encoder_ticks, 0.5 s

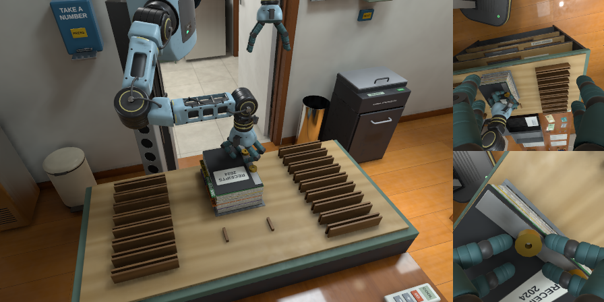R joints -7 61 -8 114 58 -89 47, 371 -368 102, 0 0 -100, 93 -37 0, 31, tips 19 -24 109, 19 24 109, -19 23 109, -19 -23 109. L joints 117 13 -100 95 -64 71 91, 419 -71 372, 5 -23 -97, 97 23 0, 112, tips 19 66 131, 19 -66 131, -19 -66 131, -19 66 131. Torso joints 843. Base. Camera 449 -1105 768, -14 75 -65, 99 16 -2
1969,2741,1961,3350,2703,1037,2579,31,19,-24,109,19,24,109,-19,23,109,-19,-23,109,3382,2200,908,3126,1318,2860,3084,112,19,66,131,19,-66,131,-19,-66,131,-19,66,131,843,0,0,2048

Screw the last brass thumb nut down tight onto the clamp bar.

2129,2792,1788,3302,2754,1075,1748,31,19,-24,109,19,24,109,-19,23,109,-19,-23,109,3382,2200,908,3127,1318,2860,3085,112,19,66,131,19,-66,131,-19,-66,131,-19,66,131,843,0,0,2048
